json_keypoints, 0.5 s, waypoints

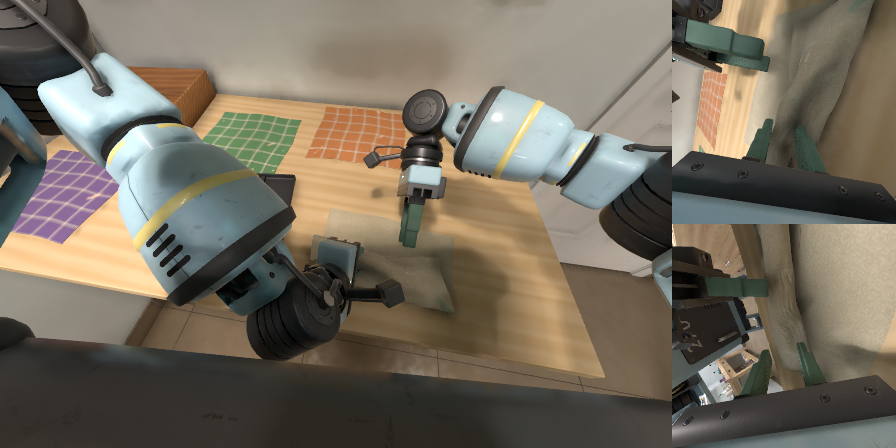R 443 -102 64, -75 7 -66, 65 -6 -75, 36. L 402 -12 37, 66 -31 -69, -70 7 -71, 31. Base. Head 5 55. Camera 208 6 429, 57 5 -82, 9 -100 0
{"right": {"points": [532.8, -109.8, 142.6, 424.4, -100.3, 84.8, 460.8, -103.6, 42.8]}, "left": {"points": [322.8, 25.4, 119.2, 383.7, -10.5, 18.9, 419.8, -13.9, 55.1]}, "base": [0.0, 0.0, 0.000], "head": [0.087, 0.960]}

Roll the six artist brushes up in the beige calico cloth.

{"right": {"points": [557.0, -107.6, 146.9, 457.3, -99.1, 76.5, 491.6, -102.3, 43.6]}, "left": {"points": [317.7, 22.0, 144.9, 351.7, -7.7, 26.9, 415.5, -13.9, 73.5]}}
